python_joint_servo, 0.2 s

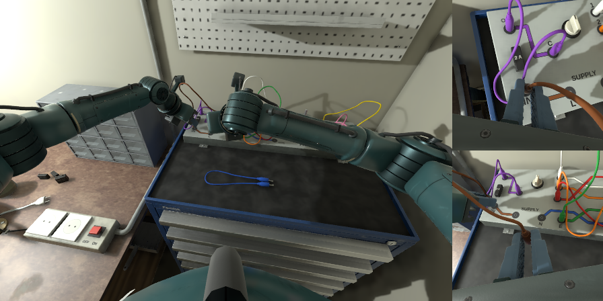R joints 72 20 -75 104 31 -83 67, 558 1 1105, 74 15 -66, 19 -98 0, 11. L joints 82 25 -89 61 84 -48 1, 688 118 1024, 48 -33 -81, -57 -82 0, 10. Torso joints 493. Base. Head 0 43. Camera 111 0 1426, 73 0 -68, 0 -100 0
right.servo_j([1.264, 0.345, -1.310, 1.811, 0.532, -1.446, 1.168])
right.gripper.move(0.011)
left.servo_j([1.427, 0.444, -1.560, 1.059, 1.473, -0.844, 0.013])
left.gripper.move(0.010)
torso.move(0.493)
base.move(0.000, 0.000, 0.000)
head.move(-0.001, 0.752)

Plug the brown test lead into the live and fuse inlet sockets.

right.servo_j([1.264, 0.344, -1.310, 1.804, 0.534, -1.442, 1.165])
right.gripper.move(0.000)
left.servo_j([1.404, 0.419, -1.560, 1.013, 1.480, -0.842, -0.014])
left.gripper.move(0.000)
